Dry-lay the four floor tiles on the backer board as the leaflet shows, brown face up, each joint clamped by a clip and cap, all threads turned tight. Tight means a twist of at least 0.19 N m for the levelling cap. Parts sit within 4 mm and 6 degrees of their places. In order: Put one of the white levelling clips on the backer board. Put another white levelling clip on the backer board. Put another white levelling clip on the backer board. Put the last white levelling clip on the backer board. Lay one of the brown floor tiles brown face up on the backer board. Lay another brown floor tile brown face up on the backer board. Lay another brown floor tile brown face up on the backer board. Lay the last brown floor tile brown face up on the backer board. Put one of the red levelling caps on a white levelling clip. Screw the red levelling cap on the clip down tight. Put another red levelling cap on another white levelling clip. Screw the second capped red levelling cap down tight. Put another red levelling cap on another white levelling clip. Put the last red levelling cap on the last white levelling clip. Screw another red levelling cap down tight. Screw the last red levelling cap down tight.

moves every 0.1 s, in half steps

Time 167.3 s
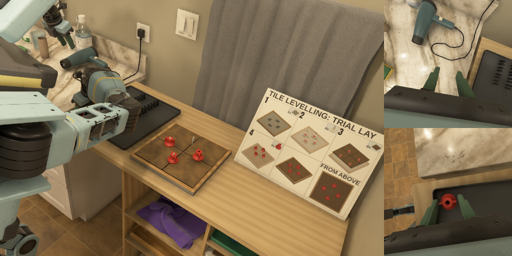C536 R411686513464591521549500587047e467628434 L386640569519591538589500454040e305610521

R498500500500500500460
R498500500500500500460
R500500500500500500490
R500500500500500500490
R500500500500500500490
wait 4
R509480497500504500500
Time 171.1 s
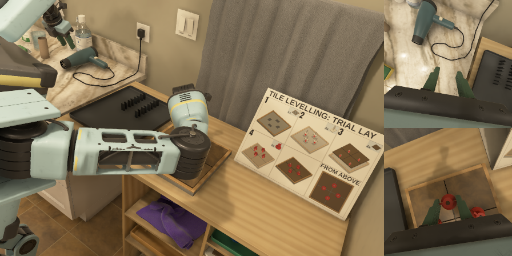C536 R527671479527591533578500437038e513616384 L386640569519591538589500454040e305610521

R503512505
R502510500
R502506500
R498502500
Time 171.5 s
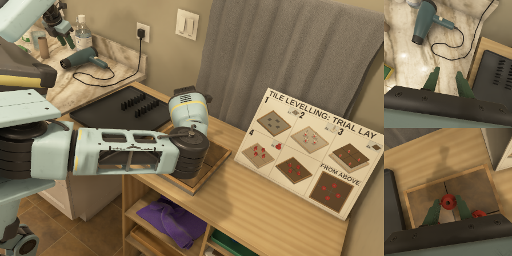C536 R528674480527591533578500437038e512617385 L386640569519591538589500454040e305610521

R496502497
R498502498
R502504500
hold
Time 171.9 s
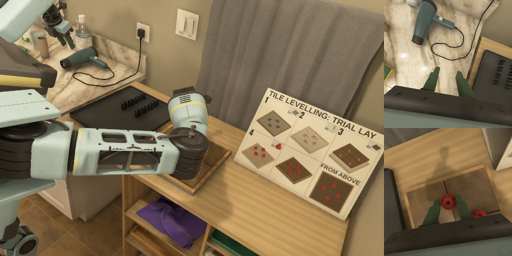C536 R528674480527591533578500437038e512617385 L386640569519591538589500454040e305610521

hold
hold
R500506500
R500514500
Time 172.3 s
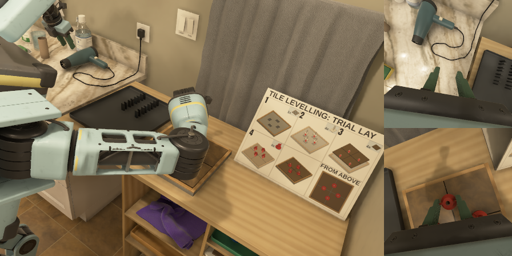C536 R528675480527591533578500437038e512617385 L386640569519591538589500454040e305610521

R500516500
R500514500
R500510500
R500508500
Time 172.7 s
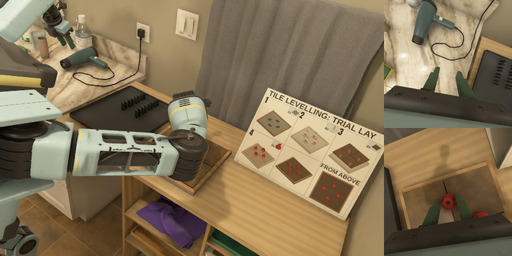C536 R528678480527591533578500437038e512619385 L386640569519591538589500454040e305610521

hold
hold
R500504500500500500518
hold
hold
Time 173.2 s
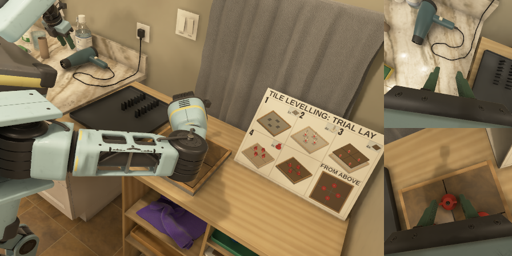C536 R528679480527590533578500437056e512619385 L386640569519591538589500454040e305610521

hold
R498496500500498500500
R496482499498492500500
R494468497498480502500
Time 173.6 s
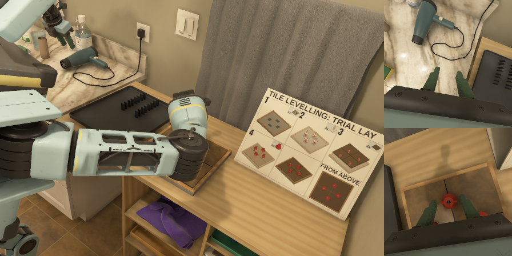C536 R527676480525591534581500441056e512618385 L386640569519591538589500454040e305610521

R493462495495454503500
R491466492491430503488
R491466492489418502500
R489468490489414502500
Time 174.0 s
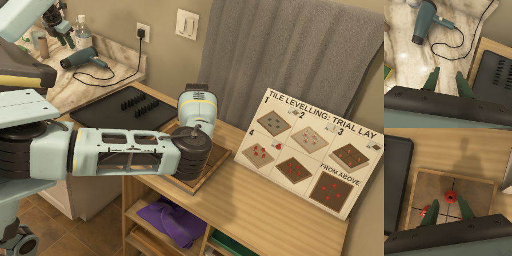C536 R526668478505593535599499489044e514614382 L386640569520591538589500454040e305610521

R490472486490412500500
R492472485490410498500
R497476481488408496500
R498478477489406494500
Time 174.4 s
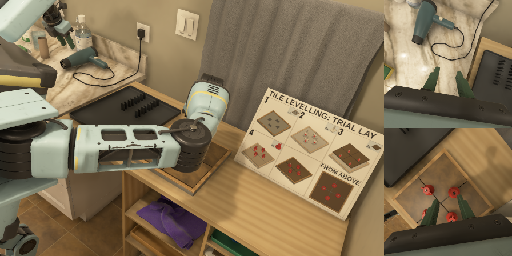C536 R524663474486596524584499554044e513611385 L386640569519591538589500454040e305610521

R501482472491404492500
R505486468491402492500
R509494467493402491500
R511500467496400489500
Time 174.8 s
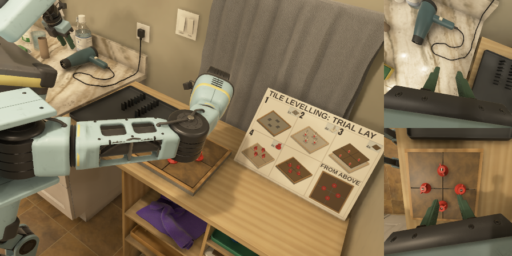C536 R525660467482598506525499597044e512609390 L386640569519591538589500454040e305610521

R513508468498400488500
R515512470500400488500
R515516470502398488500e507494485
R515520472506398489500e510496475
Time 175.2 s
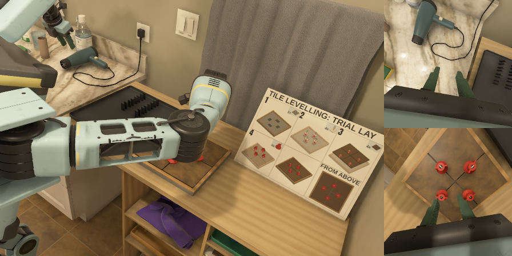C536 R529663461492600496451500587044e512608389 L386640569519591538589500454040e305610521

R516526476508400489500
R514530478510400491500
R511530484507414495500
R508526491507438497500
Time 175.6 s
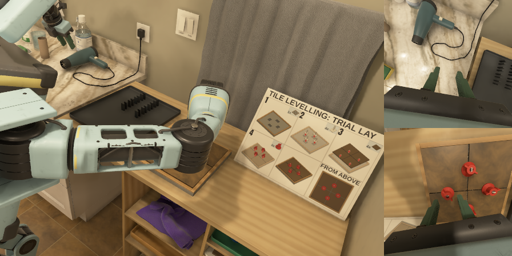C536 R531668457500600498410500543044e514609383 L386640569520591538589500454040e305610521

R503518496504464499500
hold
hold
R500518502500502500496
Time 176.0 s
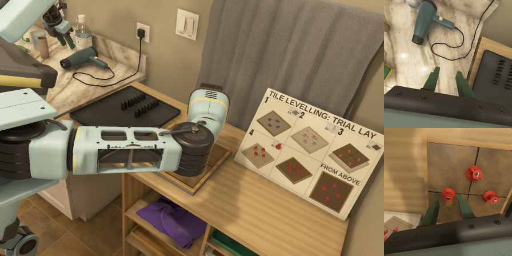C536 R532671457500600500404500528044e514610381 L386640569519591538589500454040e305610521

R502536502
R502542502
R500532500
R498518500
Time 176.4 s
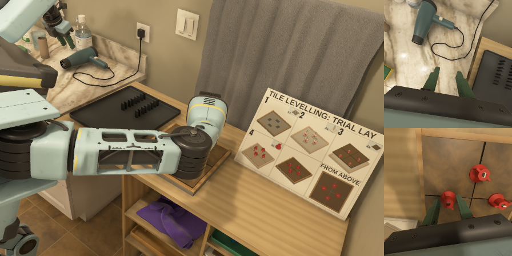C536 R532678457500600500404500529040e514614382 L386640569519591538589500454040e305610521

hold
hold
R500500500500500500460
hold
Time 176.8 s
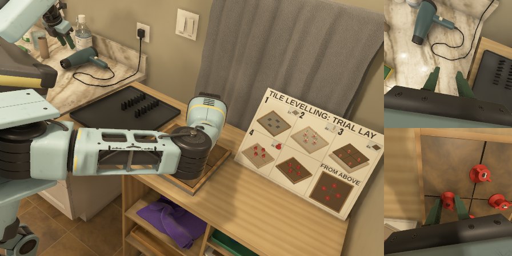C536 R532679457500600500404500529024e514614382 L386640569519591538589500454040e305610521

hold
hold
hold
hold
R500500500500548500500
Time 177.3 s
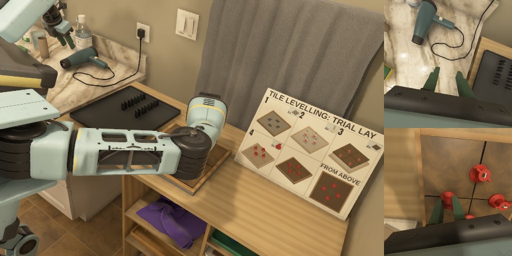C536 R532679457500600500404500529020e514614382 L386640569519591538589500454040e305610521

R500502500500596500500
R502502498500616498500
R502502498500616498500
R500502498500616500500e500498500
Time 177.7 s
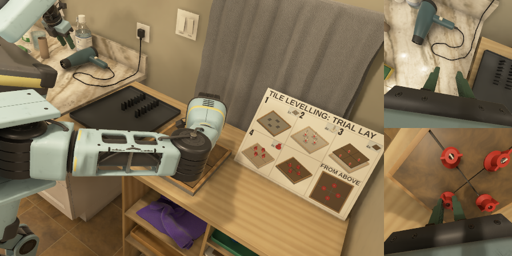C536 R532679457501600501463500593020e514615382 L386640569519591538589500454040e305610521

R500502498500616500500
R500502498498616500500
R500502498498614500500
R500502498500616500500
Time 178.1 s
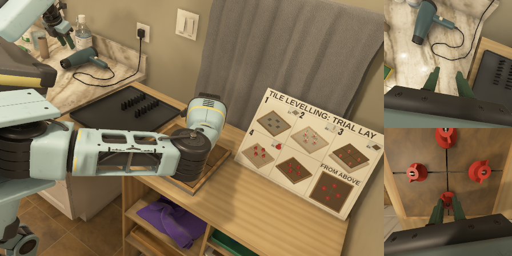C536 R532679457501600500538499592020e513616382 L386640569519591538589500454040e305610521

R500502498500616500500
R500502500500616500500
R500502500498616500500
R500502500498614500500
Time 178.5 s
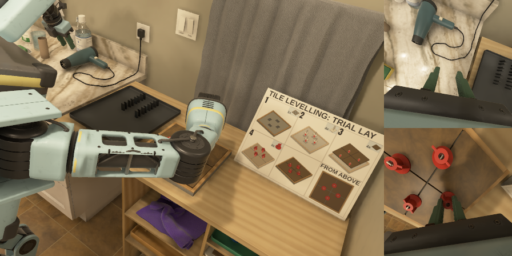C536 R532680457501600501595499530020e513617382 L386640569519591538589500454040e305610521

R500500500500616500500e502500500
R500500500500616500500
R500500500500616500500
R500500500500616500500
